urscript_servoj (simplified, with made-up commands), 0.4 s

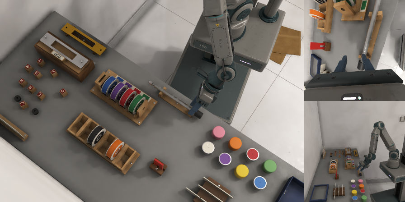R joints 37 28 54 138 -101 43 8, 496 0 82, 51 -28 -81, -86 -11 -50, 46. Torso joints 467. Camera 1047 51 1437, -35 -14 -93, -40 92 1
servoj([0.6398, 0.4843, 0.9481, 2.4148, -1.7696, 0.7590, 0.1411])
rq_move(147)
set_torso([0.467])

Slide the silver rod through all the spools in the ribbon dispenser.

servoj([0.5183, 0.5328, 0.9787, 2.4258, -1.6853, 0.8699, 0.4660])
